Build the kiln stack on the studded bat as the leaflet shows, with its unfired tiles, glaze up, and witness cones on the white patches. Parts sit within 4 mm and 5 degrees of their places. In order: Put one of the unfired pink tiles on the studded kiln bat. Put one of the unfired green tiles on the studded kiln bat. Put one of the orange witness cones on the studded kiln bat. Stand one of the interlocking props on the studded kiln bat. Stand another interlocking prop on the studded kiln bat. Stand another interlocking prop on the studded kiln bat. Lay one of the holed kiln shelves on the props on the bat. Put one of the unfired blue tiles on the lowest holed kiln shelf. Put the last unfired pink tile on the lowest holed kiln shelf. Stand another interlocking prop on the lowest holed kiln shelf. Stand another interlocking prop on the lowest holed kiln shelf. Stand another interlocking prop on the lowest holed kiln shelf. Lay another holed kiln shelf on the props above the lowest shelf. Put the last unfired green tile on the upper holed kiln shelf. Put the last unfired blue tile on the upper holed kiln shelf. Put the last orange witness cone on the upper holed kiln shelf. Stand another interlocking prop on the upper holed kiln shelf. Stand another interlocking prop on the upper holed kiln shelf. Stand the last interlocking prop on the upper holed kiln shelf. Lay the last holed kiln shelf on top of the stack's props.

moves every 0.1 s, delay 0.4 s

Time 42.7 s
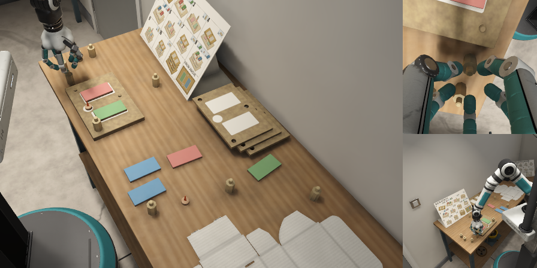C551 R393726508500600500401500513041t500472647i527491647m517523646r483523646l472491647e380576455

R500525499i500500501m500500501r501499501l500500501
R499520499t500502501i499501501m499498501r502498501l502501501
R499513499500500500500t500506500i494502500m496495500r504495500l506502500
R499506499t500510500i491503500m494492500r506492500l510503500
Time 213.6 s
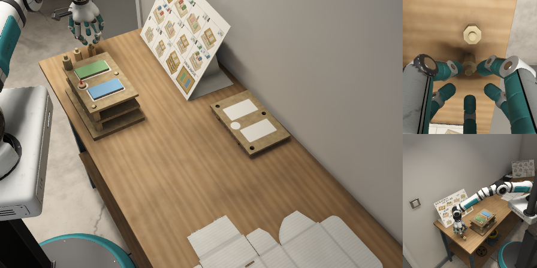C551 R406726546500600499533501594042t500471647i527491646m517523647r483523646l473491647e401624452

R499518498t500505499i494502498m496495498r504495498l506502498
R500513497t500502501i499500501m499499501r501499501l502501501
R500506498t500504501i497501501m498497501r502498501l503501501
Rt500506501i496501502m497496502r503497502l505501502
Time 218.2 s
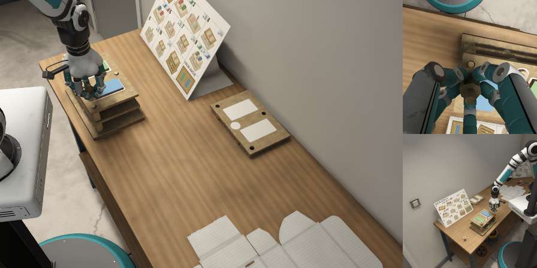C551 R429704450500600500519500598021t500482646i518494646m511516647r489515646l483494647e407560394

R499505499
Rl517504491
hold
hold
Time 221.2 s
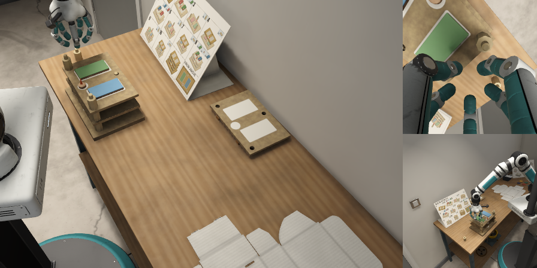C551 R406697509500600499454501589042t500471646i527491647m517523646r483523646l473491647e400576424

R486542538501484501500
R490546527501487500500
R495539514502491500500
R498528505502494500500
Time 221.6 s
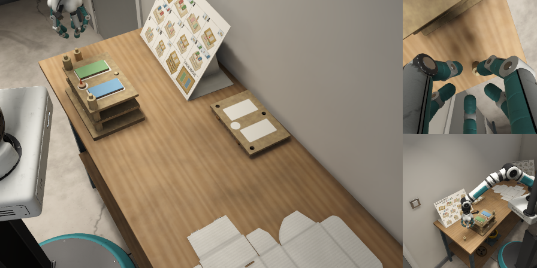C551 R398708531500600499431501572042t500471646i527491647m517523646r483523646l473491647e397596441

R501513500
R500504499
hold
hold
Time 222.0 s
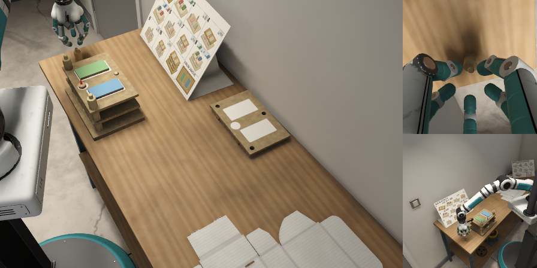C551 R395724539500600499421500561042t500471646i527491647m517523646r483523646l473491647e395612449

R500510499t500501500i498501500m499499500r500499500l501501500
R500521499t500500501
R499527499t500503499i494502498m496495498r503495498l506502498
R499524499t500501500i499500500m499499500r501500500l501500500
R499518499t500504500i497501500m498497500r502498500l503501500
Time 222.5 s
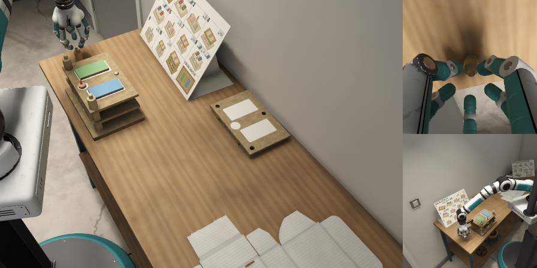C551 R395726539500600500421500561042t500471646i527491647m517523646r483523646l473491647e395614450

R500512498t500506501i495502501m497496501r503496501l505501501
R500506498t500509501i491503501m495493501r505493501l509503501
R500501499t500510500i490503500m494491500r506491500l511503500
Rt500506500i494502500m497495500r503496500l505502500
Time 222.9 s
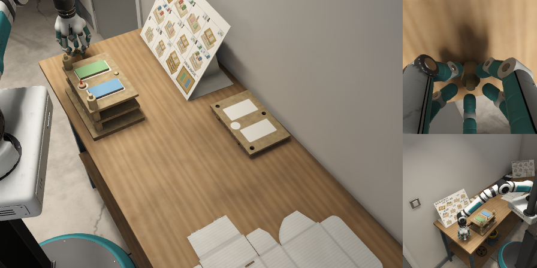C551 R394737539500600500421500561036t500473646i524492646m515521646r485521646l476492646e395621452

Rt500503498i495502497m497496498r502497498l505501497
R500498499500499500500t500507495i489504493m494492493r506492494l511503493
R500490499500498500500t500511493i484505490m491487490r509487491l516505490
R501478499500496500500t500511494i483505490m490486490r510486491l517506490
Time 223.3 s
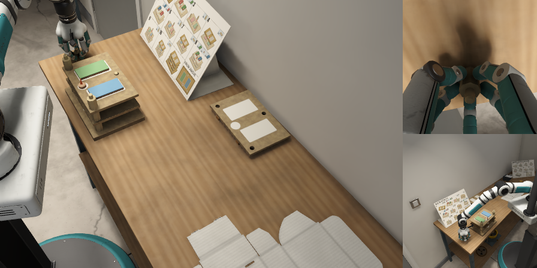C551 R394739539500600500421500561023t500481648i518494648m512516648r488516648l481494648e395622452

R506461498500488500500r509487491
R513449496500480500500l516505491
R522443494500474500500
R531446493499470500500
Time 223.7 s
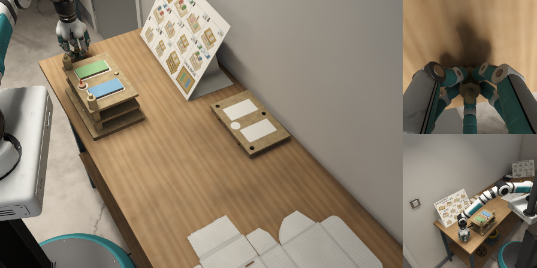C551 R394737539500600500419500559022t500482646i518495647m511515647r489516647l482494647e395619451

R539452492499471500500
R542460491500474500500
R536471492500481500500
R525482493500488500500
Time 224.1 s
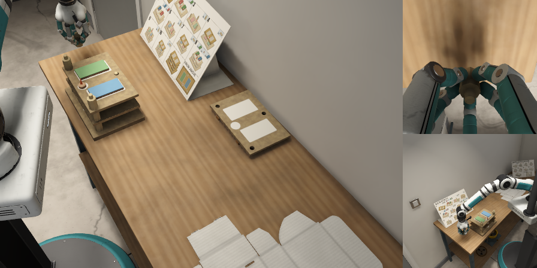C551 R401716538500600500405500532021t500482646i517494647m511515647r489515646l482494647e399605446

R512491496
hold
hold
R500499499
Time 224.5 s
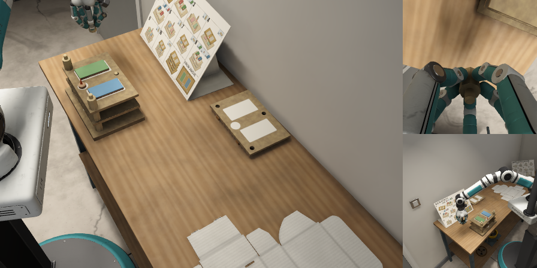C551 R417701535500600500400500499021t500482646i517494647m511515647r489515646l482494647e406597441

B500499500
B503493500
B508482500
R501498497500500500500 B513469500
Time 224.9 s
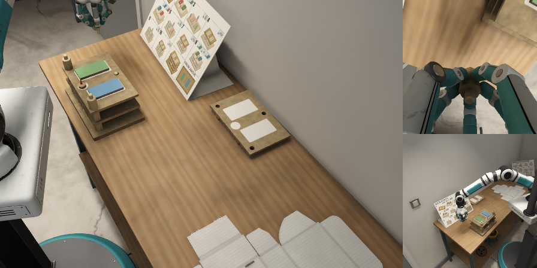C551 R419700535500600500400500496021t500482646i517494647m511515647r489515646l482494647e406597441

R502497496 B517457500
B521449501
B523444501
B524442501
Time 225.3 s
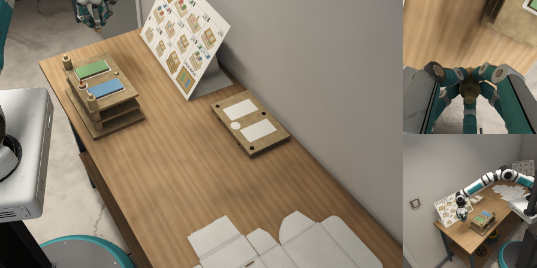C551 R421700531500600500400500496021t500482646i517494647m511515647r489515646l482494647e410596434

B523443500
B521448500
B518456500
B514466500
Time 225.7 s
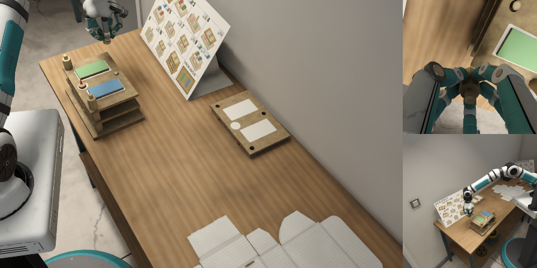C551 R434700510500600500400500496021t500482646i517494647m511515647r489515646l482494647e423597413

B509478500
hold
hold
hold
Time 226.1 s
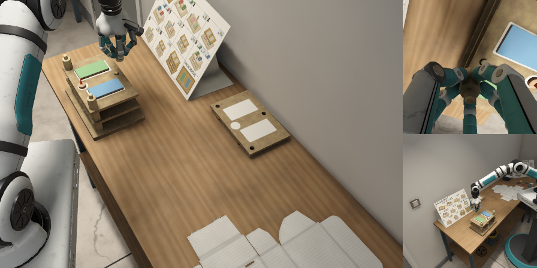C551 R446700490500600500400500496021t500482646i517494647m511515647r489515646l482494647e434598396

hold
hold
hold
hold
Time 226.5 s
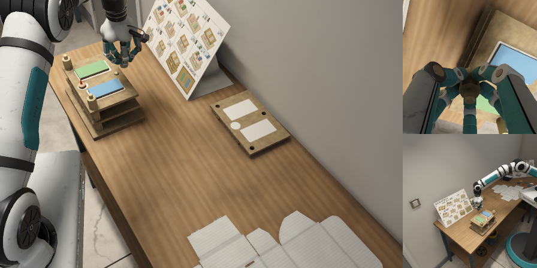C551 R447700488500600500400500496021t500482646i517494647m511515647r489515646l482494647e435598394

hold
hold
R495497499500494500500
R490495500500486500500
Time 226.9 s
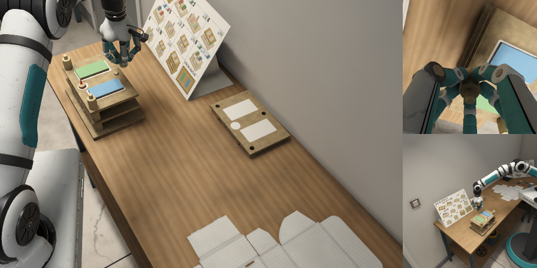C551 R448700487500600500400500496021t500482646i517494647m511515647r489515646l482494647e435597394

R486494501500479500500
R485494501500475500500
R487494501500479500500
R490495500500485500500
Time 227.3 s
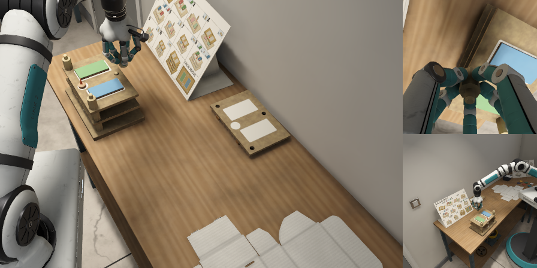C551 R446700488500600500400500490021t500482646i517494647m511515647r489515646l482494647e434597394

R494496500500492500500
hold
hold
hold
